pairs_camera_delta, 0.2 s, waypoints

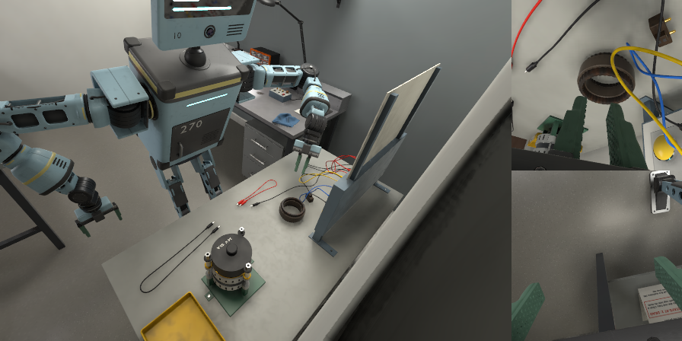R -615 221 951, -8 73 67, 72 -43 55, 110. L 192 -2 1016, -28 94 18, 91 32 -26, 22. Base. Camera 1563, 9 -75 -66

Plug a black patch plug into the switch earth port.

R: position x=+0 y=+0 z=+0 | L: position x=-104 y=+60 z=-1 rotation rx=-3.3 ry=+14.5 rz=+13.8 | base forward=+0 left=+0 turn_left=+0.0
